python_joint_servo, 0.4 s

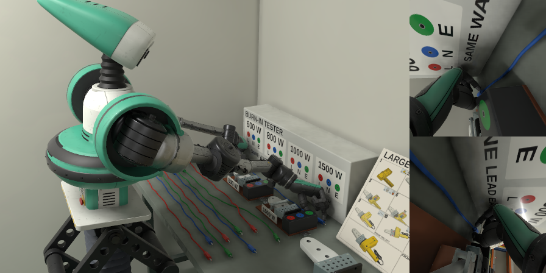R joints 63 -16 -67 16 -10 -75 49, 623 -111 811, -7 -71 -70, 98 -17 7, 6, tips 12 32 124, 15 63 126, 6 44 74, -10 40 66, -21 40 60. L joints 57 42 -69 58 10 -59 40, 618 474 813, -8 63 -77, -98 -19 -6, 6, tips 12 -32 125, 15 -62 127, 6 -43 74, -10 -40 66, -22 -39 60. Torso joints 292. Base. Camera -221 -1143 1559, 38 86 -34, 91 -41 -2
right.servo_j([1.103, -0.288, -1.175, 0.276, -0.177, -1.312, 0.853])
right.gripper.move(0.006)
right.move_thumb(0.012, 0.032, 0.124)
right.move_index(0.015, 0.063, 0.126)
right.move_middle(0.006, 0.044, 0.074)
right.move_ring(-0.010, 0.040, 0.066)
right.move_little(-0.021, 0.040, 0.060)
left.servo_j([0.999, 0.727, -1.211, 1.018, 0.178, -1.032, 0.703])
left.gripper.move(0.006)
left.move_thumb(0.012, -0.032, 0.125)
left.move_index(0.015, -0.062, 0.127)
left.move_middle(0.006, -0.043, 0.074)
left.move_ring(-0.010, -0.040, 0.066)
left.move_little(-0.022, -0.039, 0.060)
torso.move(0.292)
base.move(0.000, 0.000, 0.000)

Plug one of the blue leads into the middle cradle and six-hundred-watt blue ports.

right.servo_j([1.108, -0.322, -1.160, 0.197, -0.190, -1.273, 0.865])
right.gripper.move(0.000)
right.move_thumb(0.015, 0.038, 0.123)
right.move_index(0.016, 0.054, 0.125)
right.move_middle(0.006, 0.043, 0.075)
left.servo_j([1.000, 0.710, -1.214, 0.990, 0.183, -1.018, 0.697])
left.gripper.move(0.000)
left.move_thumb(0.016, -0.043, 0.123)
left.move_index(0.017, -0.047, 0.123)
left.move_middle(0.006, -0.043, 0.073)
left.move_ring(-0.010, -0.040, 0.065)
left.move_little(-0.021, -0.039, 0.059)
